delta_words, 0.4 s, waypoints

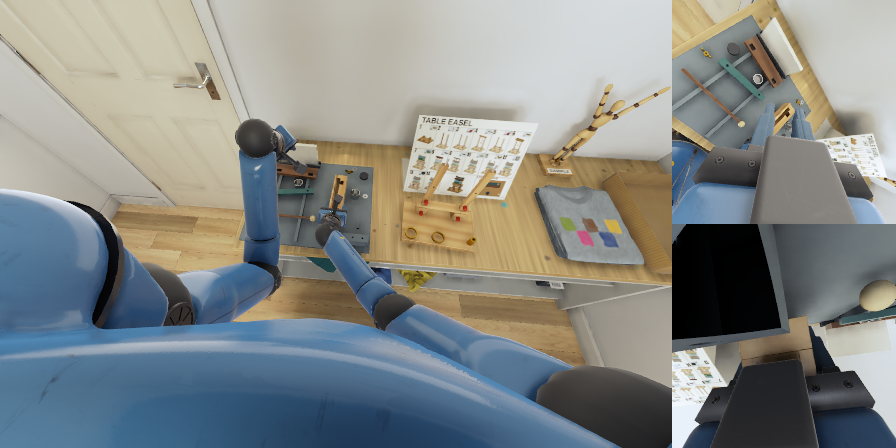R 1 801 517, 13 56 82, -99 0 15, 54. L -144 517 528, 7 77 64, 75 -46 47, 27. Base. Camera 1593, 0 88 48, 100 0 0

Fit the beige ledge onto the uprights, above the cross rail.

R right 20 up 65 away 5 tipnear 3 cw 18 tipleft 14 close 10 L up 1 near 1 B500500500
